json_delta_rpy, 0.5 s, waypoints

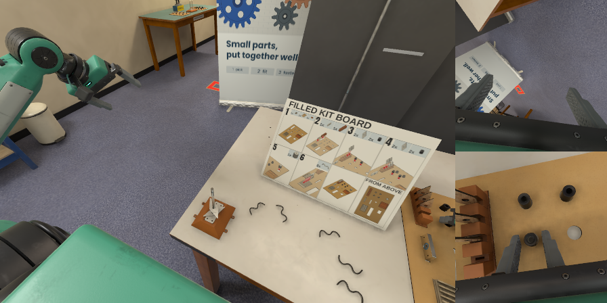R 676 -479 801, 53 -2 -85, -4 -100 0, 32. L 490 549 1096, 65 -6 -76, -53 67 -51, 110. Base. Camera 128 35 1384, 65 30 -70, 42 -91 0

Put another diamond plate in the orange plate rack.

{"right": {"position": {"x": -11.6, "y": 14.3, "z": 55.2}, "rotation": {"roll": -2.0, "pitch": -0.2, "yaw": 4.8}}, "left": {"position": {"x": -0.1, "y": 0.0, "z": 0.0}}, "base": {"forward": 0.1, "left": 0.2, "turn_left": 0.0}}
